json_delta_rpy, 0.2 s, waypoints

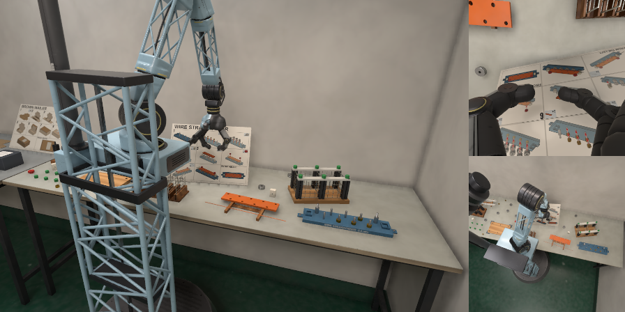R 444 -78 191, 0 -1 -100, -5 100 -1, 34, tips 0 -30 158, 30 124 157, 0 27 160, -30 125 157. Base. Camera -694 -687 653, 85 38 -36, 41 -91 2

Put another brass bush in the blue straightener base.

{"arm": {"position": {"x": 1.8, "y": 21.0, "z": -0.2}, "rotation": {"roll": 0.3, "pitch": -0.2, "yaw": 2.7}, "grip": 0.23, "thumb": {"thumb_x": 0.0, "thumb_y": 0.1, "thumb_z": 0.1}, "index": {"index_x": 0.0, "index_y": -0.1, "index_z": 0.2}, "middle": {"middle_x": 0.0, "middle_y": -0.3, "middle_z": 0.1}, "ring": {"ring_x": 0.0, "ring_y": 0.1, "ring_z": -0.1}}}
